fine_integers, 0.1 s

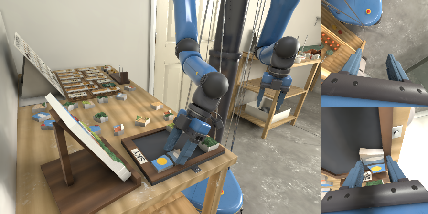R 616 -12 41, 41 -29 -87, 58 82 0, 55. L 219 236 91, 0 0 -100, 0 100 0, 60. Base. Camera 1062 122 416, -83 -35 -44, -41 91 5
61573,-1168,4068,8008,25118,-2154,5501,21901,23580,9115,-78,-31407,36,5975,0,0,0

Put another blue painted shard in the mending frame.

61538,-2427,6029,7916,25203,-2092,5501,21893,23588,9137,-78,-31409,34,5975,-10,-10,-6
